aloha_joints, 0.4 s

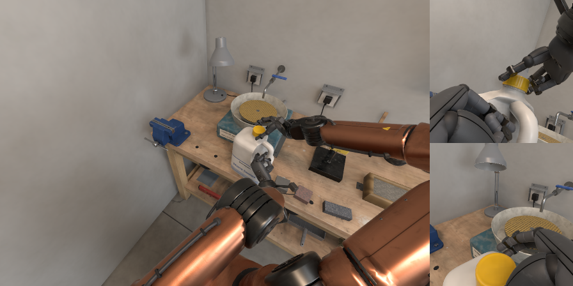R joints 79 33 62 115 -164 -5 162, 508 -296 262, 27 67 -69, 92 -38 -1, 63, tips 13 1 105, 20 77 105, 5 77 106, -8 34 55. L joints -65 90 -6 82 55 -89 44, 438 -312 197, 77 -64 -8, -61 -67 -42, 0, tips 18 -37 68, 15 -40 105, 5 -36 63, -8 -34 55. Torso joints 237. Camera 57 -18 745, 65 -16 -74, -23 -97 0
[-1.128, 1.574, -0.113, 1.438, 0.968, -1.546, 0.772, 0.00, 0.018, -0.037, 0.068, 0.015, -0.040, 0.105, 0.005, -0.036, 0.063, -0.008, -0.034, 0.055, 1.374, 0.568, 1.081, 2.012, -2.867, -0.081, 2.820, 0.79, 0.013, 0.001, 0.105, 0.020, 0.077, 0.105, 0.005, 0.077, 0.106, -0.008, 0.034, 0.055, 0.237]

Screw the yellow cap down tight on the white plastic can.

[-1.129, 1.577, -0.112, 1.436, 0.969, -1.548, 0.771, 0.00, 0.019, -0.037, 0.068, 0.015, -0.041, 0.104, 0.005, -0.036, 0.063, -0.008, -0.034, 0.055, 1.189, 0.761, 0.857, 1.592, -2.706, -0.794, 2.464, 0.79, 0.013, 0.001, 0.105, 0.020, 0.078, 0.105, 0.005, 0.077, 0.106, -0.008, 0.034, 0.055, 0.238]
